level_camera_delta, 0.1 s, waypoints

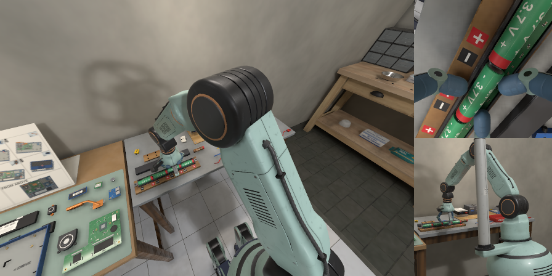R -161 605 356, 0 100 0, -44 0 90, 36, tips 0 -25 132, 23 12 132, -23 12 132. Camera 625, 0 73 68, 100 0 0

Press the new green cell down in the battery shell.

R500496498500498499506t500500501i502501502m498501502
